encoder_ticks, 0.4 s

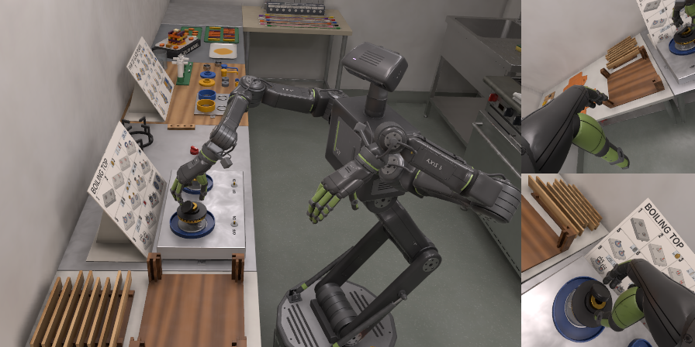R joints 103 12 -102 76 -110 68 -112, 610 -2 165, 0 0 -100, 100 3 0, 48, tips 15 15 124, 24 78 126, 7 78 126, -10 42 63, -22 39 59. L joints 34 110 5 120 108 -81 30, 333 375 353, 0 0 -100, -100 0 0, 96, tips 15 12 123, 21 -106 124, 4 -106 125, -13 -107 122, -28 -104 102. Torso joints 402. Base. Camera 827 1192 1060, -29 -78 -55, -95 31 5
3215,2190,890,2908,798,2820,774,48,15,15,124,24,78,126,7,78,126,-10,42,63,-22,39,59,2433,3303,2100,3413,3280,1126,2389,96,15,12,123,21,-106,124,4,-106,125,-13,-107,122,-28,-104,102,402,0,0,2048

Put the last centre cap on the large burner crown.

3217,2187,890,2905,799,2824,778,48,15,15,124,24,78,126,6,78,125,-10,42,64,-21,39,59,2432,3303,2100,3413,3280,1126,2389,96,15,12,123,21,-106,124,4,-106,125,-13,-107,122,-28,-104,102,402,0,0,2048
